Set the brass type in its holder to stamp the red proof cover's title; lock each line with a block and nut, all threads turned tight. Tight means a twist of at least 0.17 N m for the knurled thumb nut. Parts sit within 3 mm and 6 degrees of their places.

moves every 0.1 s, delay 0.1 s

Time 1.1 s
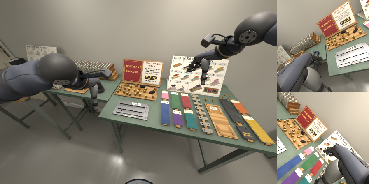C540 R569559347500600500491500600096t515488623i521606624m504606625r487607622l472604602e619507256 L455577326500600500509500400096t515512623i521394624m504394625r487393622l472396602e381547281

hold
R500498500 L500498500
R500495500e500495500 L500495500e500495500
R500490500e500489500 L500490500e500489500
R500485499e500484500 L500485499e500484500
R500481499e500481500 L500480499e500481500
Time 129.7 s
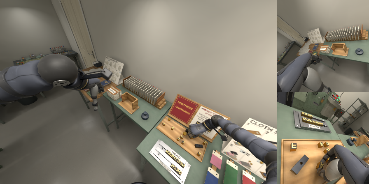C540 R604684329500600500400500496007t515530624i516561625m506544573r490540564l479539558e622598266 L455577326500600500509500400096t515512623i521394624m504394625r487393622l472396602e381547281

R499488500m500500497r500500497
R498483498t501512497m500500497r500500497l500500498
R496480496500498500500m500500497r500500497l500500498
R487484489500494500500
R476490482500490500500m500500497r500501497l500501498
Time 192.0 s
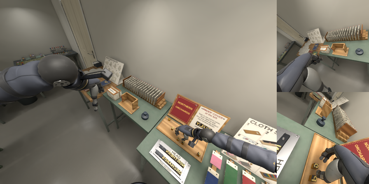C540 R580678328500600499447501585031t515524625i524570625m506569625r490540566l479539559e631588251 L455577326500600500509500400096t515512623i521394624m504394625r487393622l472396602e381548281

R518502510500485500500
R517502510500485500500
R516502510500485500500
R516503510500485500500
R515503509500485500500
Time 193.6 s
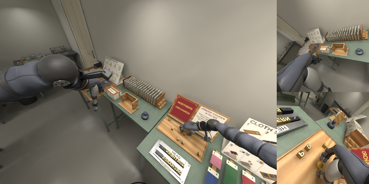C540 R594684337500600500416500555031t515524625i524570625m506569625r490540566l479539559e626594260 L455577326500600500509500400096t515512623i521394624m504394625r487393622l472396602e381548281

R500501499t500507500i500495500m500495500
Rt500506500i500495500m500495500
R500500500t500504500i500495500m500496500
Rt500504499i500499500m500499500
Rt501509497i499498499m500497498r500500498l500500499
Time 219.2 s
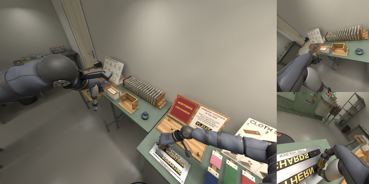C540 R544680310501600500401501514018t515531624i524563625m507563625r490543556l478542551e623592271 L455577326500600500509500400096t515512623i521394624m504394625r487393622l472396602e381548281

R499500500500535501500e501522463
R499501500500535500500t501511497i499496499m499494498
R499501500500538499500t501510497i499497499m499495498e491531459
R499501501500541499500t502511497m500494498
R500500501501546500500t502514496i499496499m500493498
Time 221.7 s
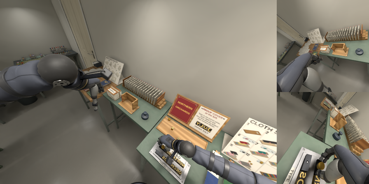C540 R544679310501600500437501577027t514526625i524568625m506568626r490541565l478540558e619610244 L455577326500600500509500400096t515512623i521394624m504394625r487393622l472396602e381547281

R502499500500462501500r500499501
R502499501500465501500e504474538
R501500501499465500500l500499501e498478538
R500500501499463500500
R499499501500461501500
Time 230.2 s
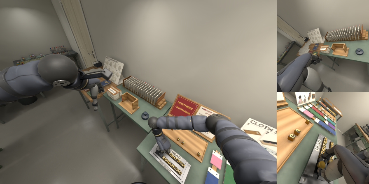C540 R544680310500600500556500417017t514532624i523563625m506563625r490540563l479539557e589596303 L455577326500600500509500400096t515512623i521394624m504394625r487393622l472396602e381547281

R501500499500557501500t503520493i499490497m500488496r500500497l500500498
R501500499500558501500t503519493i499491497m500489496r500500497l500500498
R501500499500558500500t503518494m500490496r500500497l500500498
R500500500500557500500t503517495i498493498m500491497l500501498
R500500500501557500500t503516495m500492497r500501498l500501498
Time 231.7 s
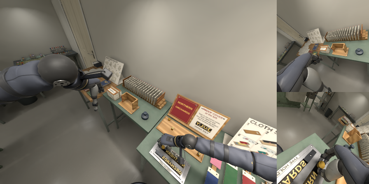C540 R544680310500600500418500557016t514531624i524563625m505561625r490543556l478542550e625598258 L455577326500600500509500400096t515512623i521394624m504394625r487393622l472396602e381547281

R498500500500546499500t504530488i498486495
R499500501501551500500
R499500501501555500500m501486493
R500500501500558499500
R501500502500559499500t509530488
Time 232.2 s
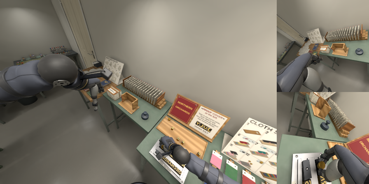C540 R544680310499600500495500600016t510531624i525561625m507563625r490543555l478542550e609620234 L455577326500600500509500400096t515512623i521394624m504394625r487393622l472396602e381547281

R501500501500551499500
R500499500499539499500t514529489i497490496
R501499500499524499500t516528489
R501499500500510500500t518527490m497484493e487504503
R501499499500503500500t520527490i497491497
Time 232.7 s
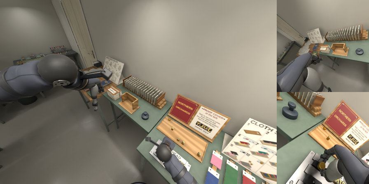C540 R544680310500600500562500579014t506532623i524560624m508562625r490543555l478542550e577636224 L455577326500600500509500400096t515512623i521394624m504394625r487393622l472396602e381547281

Rm498487494
Rt514525490m500492496
R497499502499499500500t507512497i499494498m500497499
R496499503500498500500t498499500i500499499m500503501
R496499503500497500500t498498500i500500499m500504501
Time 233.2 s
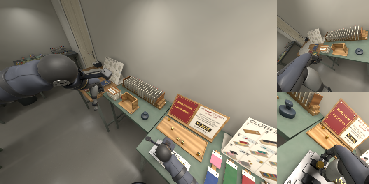C540 R545680310501600500563500578014t510532624i524563625m505557623r490543555l478542550e577636225 L455577326500600500509500400096t515512623i521394624m504394625r487393622l472396602e381547281

R497499502500497501500t499497500i500502500m500505501
R497499501500496501500t501497499i500503500m500505500
R498499500500495500500t503498500i500502500m500504500r500499502l500499501
R499499499499488500500t505497500i500502500m501505500r500498504l500498504
R501498499499476500500t506498501i500502501m501504501l501498506
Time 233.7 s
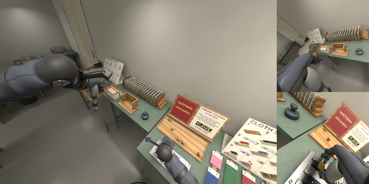C540 R544679310500600500556500583024t509526623i524566625m505564624r490543557l478542551e579636225 L455577326500600500509500400096t515512623i521394624m504394625r487393622l472396602e381547281

R501498500500462500500t504499501r500499506l501499503e555477508
R501500500500451500500t503501501r500499505l501499506
R501501499500451501500t501506500i500494500m500496500r500499506
R500503499500459501500t501506500
R500503500500475501500t500506500i500494500m500495500
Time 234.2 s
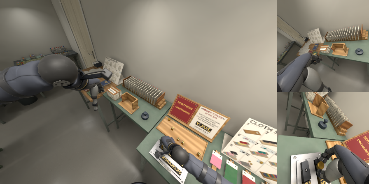C540 R544680310501600500483500599022t515528625i524564626m506566625r490540565l479539560e606623232 L455577326500600500509500400096t515512623i521394624m504394625r487393622l472396602e380548281

Rt500500499i500499500m500496501
R499500500500505500500t500500499m500496500e498503499
R500500500500514500500t501510497i499494498m500497498r500500499l500500499e486512491
R500500500500525500500t502524493i498487496m500492496r500500497l500500497
R500500500500537500500t504534487i497483494m499486493
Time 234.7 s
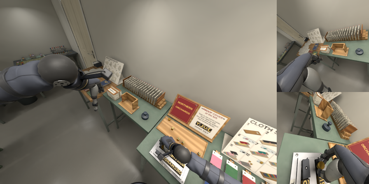C540 R544680310500600500483500599018t514529624i524562626m506562625r490540566l479539559e610619234 L455577326500600500509500400096t515512623i521394624m504394625r487393622l472396602e381548281

R499500500500543500500t506532488m499487494r500500497l501500497e443534478
R500500501500545500500t509533486i496484494m499485493r500500497l501501497
R501500501500539499500t514534485i496484493m499483491r500500497
R501499500500528499500t517531487i496485494m499485493r500500497l500500498
R501499500500517499500t519528489i497487495m499485493r500500497l500500498
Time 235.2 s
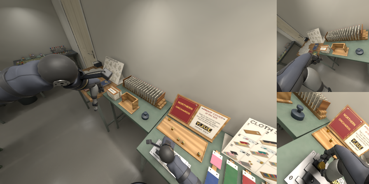C540 R544680310500600500554500584013t504533623i524559625m506562625r490540561l479540555e582635224 L455577326500600500509500400096t515512623i521394624m504394625r487393622l472396602e381547281

Rt521526491i497489496m500486494l500500498
R501499499500502500500t522525491i497490496m500487494r500501498l500501498
Rt522523492m499488494
Rt518521493i497491497m499489495
Rt509510498i498495498m500495498
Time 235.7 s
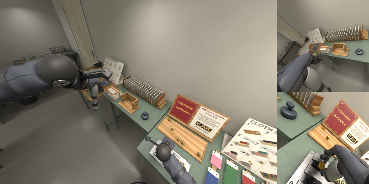C540 R544680310500600500562500578014t506532623i525559625m506562625r491541557l479541552e575637224 L455577326500600500509500400096t515512623i521394624m504394625r487393622l472396602e381547281

Rt499500500i500499500m501501501r500499501l500499501
Rt498499500i500499500m501503501
Rt498498499i500501499m500504500
Rt500497499i500502499m500505500
Rt504493500i500507499m500507500r500500502l501500502
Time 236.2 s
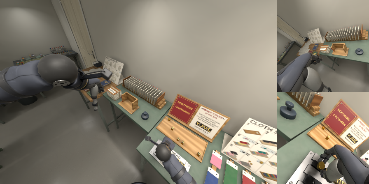C540 R544680310500600500563500578019t504530623i525562625m506564625r491540558l478540553e575637224 L455577326500600500509500400096t515512623i521394624m504394625r487393622l472396602e381547281

Rt507494501i499507500m500504500l500500502
Rt507497501r499501504
Rt506500501r499500504l500500502
Rr500500504
Rr500500502l500500502
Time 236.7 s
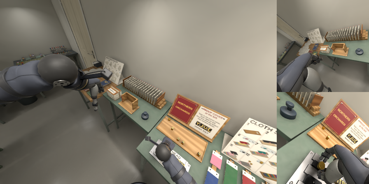C540 R544680310500600500563500578030t513524624i524569625m506569625r490540563l478540556e575637224 L455577326500600500509500400096t515512623i521394624m504394625r487393622l472396602e381547281

Rt501500500r500500502l500500502
hold
R501499500l501500502
hold
R500499500
Rl500499501
R500498500t501498500i500502500m500502500e503500503
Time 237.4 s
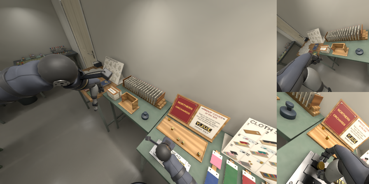C540 R544680310500600500563500578030t514524624i524569625m506569625r490540566l479540559e575637224 L455577326500600500509500400096t515512623i521394624m504394625r487393622l472396602e381547281

R500496500t501492500i500508500m500508500
R500493500t500496500i500504500m500505500
R499490498t500492500i500507500m500508500
R497489496t500498500i500502500m500502500
R492491491500501500500t500491500i500508500m500508500
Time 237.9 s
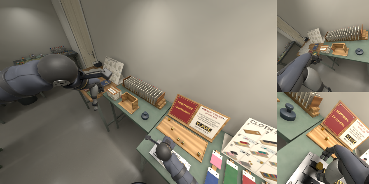C540 R544677310500600500563500578043t515518624i524576625m507576625r490540566l479539560e576637225 L455577326500600500509500400096t515512623i521394624m504394625r487393622l472396602e381547281

R487496485500503500500t500499500i500502500m500502500
R483499481500505500500t500492500i500508500m500507500e492500495
R481500479500506500500t500494500m500506500e496500500
R483502482499505500500t500494500e495500498
R488505486499503500500e492500495
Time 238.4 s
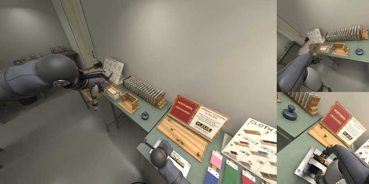C540 R537674302500600501568499573061t515509624i524585625m507585625r490540566l479539560e573637222 L455577326500600500509500400096t515512623i521394624m504394625r487393622l472396602e381547281

R493506491
R496505496
R499503499
hold
R500501500500501500500
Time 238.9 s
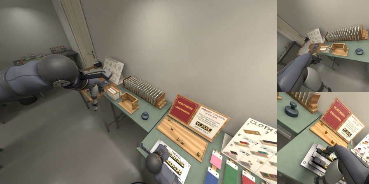C540 R533677298500600500570500572066t515507624i524587625m507587625r490540566l479539560e570637220 L455577326500600500509500400096t515512623i521394624m504394625r487393622l472396602e381548281

hold
hold
R499502501500503500500
R498505502500507500500
R497508501500507500500
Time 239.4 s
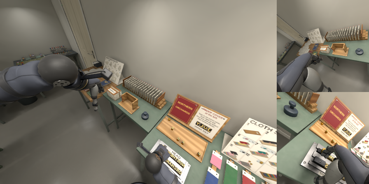C540 R532677298500600500572500570066t515507624i524587625m507587625r490540566l479539560e569637220 L455577326500600500509500400096t515512623i521394624m504394625r487393622l472396602e381548281

R498510500
R500509500500501500500
R501507500
R500505499
R499503499
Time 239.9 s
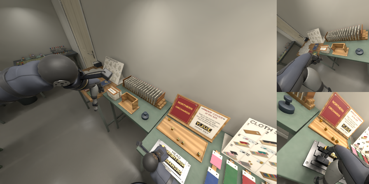C540 R532682298500600500576500565066t515507624i524587625m507587625r490540566l479539560e566638220 L455577326500600500509500400096t515512623i521394624m504394625r487393622l472396602e381548281

R499501499
R499501499
R499501499
R499501499
R499500499
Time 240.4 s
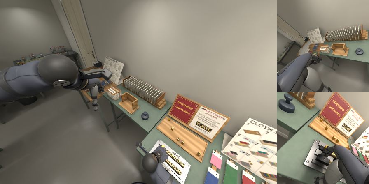C540 R531683298500600500576500565066t515507624i524587625m507588625r490540566l479539560e566638220 L455577326500600500509500400096t515512623i521394624m504394625r487393622l472396602e381548281

R499500499
R499500499m499498500
hold
R500500500
R501499501
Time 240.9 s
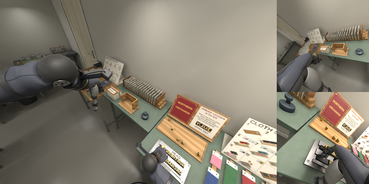C540 R531683297500600500576500565067t515506624i524587625m506589625r490540566l479539560e565638220 L455577326500600500509500400096t515512623i521394624m504394625r487393622l472396602e381548281

R502497501
R502494501m500497500
R501491501m501499500
R500487501m501501500
R500486500
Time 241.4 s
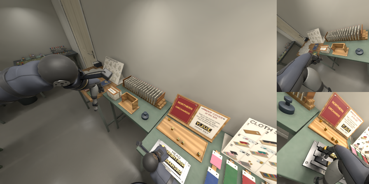C540 R532680298500600500576500565066t515506624i524587625m506586625r490540566l479539560e565638220 L455577326500600500509500400096t515512623i521394624m504394625r487393622l472396602e381548281

R500489500m500501500
R500494500
R500498500
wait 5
R501500499
hold
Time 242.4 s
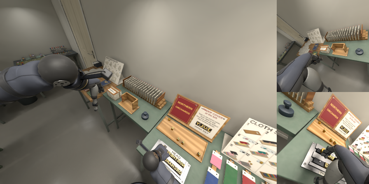C540 R532676298500600500576500565066t515506624i524587625m507587625r490540566l479539560e565638220 L455577326500600500509500400096t515512623i521394624m504394625r487393622l472396602e381548281

hold
Rt500502500i500498500m500499500
R501499502500499500500t500510500i500490500m500491500
R503498505500497500500t500513500i500487500m500488500e507501506
R509495515500492500500t500512500i500488500m500488500e516501513
R516493527500486500500t500509500i500495500m500495500e524499519
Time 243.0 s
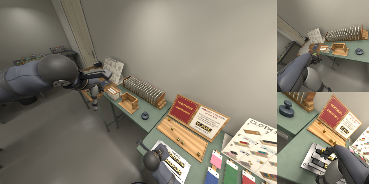C540 R532676299500600500575500566050t515514624i524578625m507579625r490540566l479539560e566638221 L455577326500600500509500400096t515512623i521394624m504394625r487393622l472396602e381548281

R522496540500480500500t500502500i500496500m500495500e534496526
R527499548500475500500t500502500m500496500e543492531
R529500551500473501500t500502500m500498500e546488533
R529499551500473501500t501511498i499495499m500495499r500501498l500501498e545483534
R529499551501473500500t500502500i499499500m500499500r500501500l501500500e543479535
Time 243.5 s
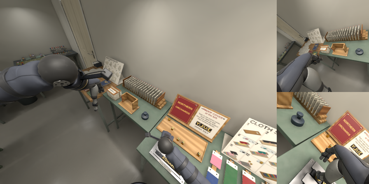C540 R544674320500600499543501590034t515522624i524570625m506571625r490540566l479539560e585635236 L455577326500600500509500400096t515512623i521394624m504394625r487393622l472396602e381548281

R529500551501473500500t501507499i499496500m500496499r500500499l501500499e540475535
R529500551500473501500t500496501i500502501m500502501r500500501l500500501
R530500551500473501500r500500501
R530500551500473500500
R529500550501474500500
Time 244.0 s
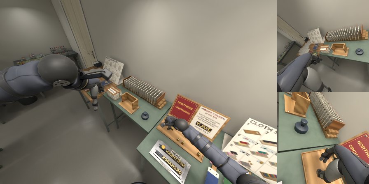C540 R560674348500600499493501600029t515526624i523569626m507569625r490540565l479539559e605621256 L455577326500600500509500400096t515512623i521394624m504394625r487393622l472396602e381548281

R525501543501478501500
R520504533501483501500
R512512519501490500500
R504518508
R501514501500499500500
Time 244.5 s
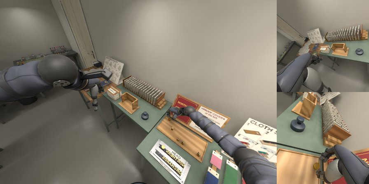C540 R572676369500600500458500591031t515524624i523570626m507570626r490540566l478539560e608611273 L455577326500600500509500400096t515512623i521394624m504394625r487393622l472396602e381548281

hold
R500500500
hold
hold
R499502501
R499505502
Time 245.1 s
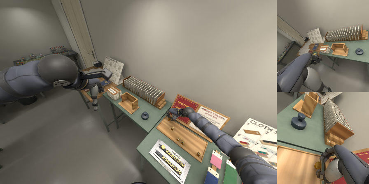C540 R573680369500600500458500591031t515524624i523570626m507570626r490540566l478539560e606612274 L455577326500600500509500400096t515512623i521394624m504394625r487393622l472396602e381548281

R499510501
R500513500
R499511500
R500505500t500505500i500495500m500495500
R500501500i500494500m500494500
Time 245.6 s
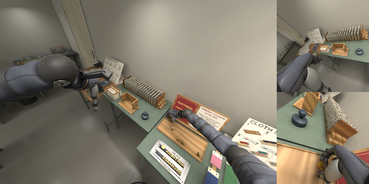C540 R572685370500600500458500591031t515524624i523570626m507570626r490540566l478539560e603614275 L455577326500600500509500400096t515512623i521394624m504394625r487393622l472396602e381548281

Rt500505500i500494500m500494500
Rt500501500i500499500m500499500
Rt500505499i500497499m500498499r500500499l501500499
Rt501511497i500495498m500496498r500500497l501500497
R500499500t501514496i499493498m499494497
